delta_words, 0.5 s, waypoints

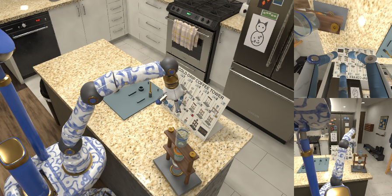R 133 787 787, 19 98 9, -21 -5 98, 32, tips 0 -24 147, 21 12 146, -21 12 146. Base. Camera 1163, 0 68 73, 100 0 0

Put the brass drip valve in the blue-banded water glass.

R left 21 down 73 away 132 ccw 13 tipright 1 close 10t500502501i497499500m503499500 B500500500
